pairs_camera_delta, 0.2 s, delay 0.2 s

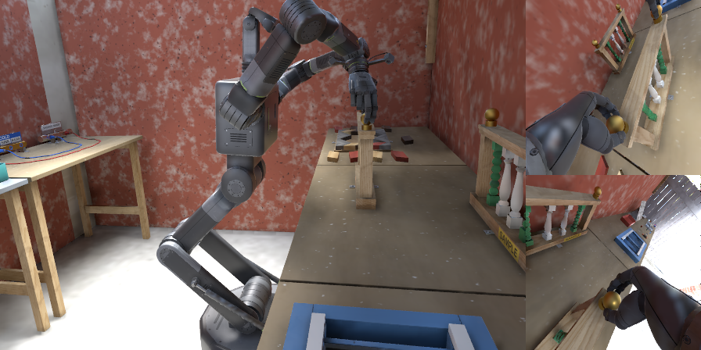R 316 -174 1207, 5 96 27, -1 27 -96, 28, tips 14 25 124, 24 67 126, 6 69 126, -10 43 56, -22 42 51. L 399 -284 1583, 6 96 27, -58 -19 80, 27, tips 20 -26 124, 25 -69 125, 5 -68 125, -10 -43 56, -22 -41 51. Base. Camera 1267, -6 -96 -27

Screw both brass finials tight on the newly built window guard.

R: position x=+1 y=+0 z=+0 rotation rx=+0.9 ry=+8.5 rz=+2.5 grip=-15 thumb thumb_x=+6 thumb_y=+32 thumb_z=-12 index index_x=-3 index_y=-18 index_z=-6 middle middle_x=+0 middle_y=-17 middle_z=-7 ring ring_x=+0 ring_y=+1 ring_z=+0 little little_x=+1 little_y=+0 little_z=+0 | L: position x=+1 y=-2 z=-1 rotation rx=+0.6 ry=+9.6 rz=+2.9 grip=-15 thumb thumb_x=-8 thumb_y=-31 thumb_z=-12 index index_x=-3 index_y=+17 index_z=-5 middle middle_x=+1 middle_y=+13 middle_z=-5 ring ring_x=+0 ring_y=-1 ring_z=+0 little little_x=+1 little_y=+1 little_z=+0 | base forward=+0 left=+0 turn_left=+0.0
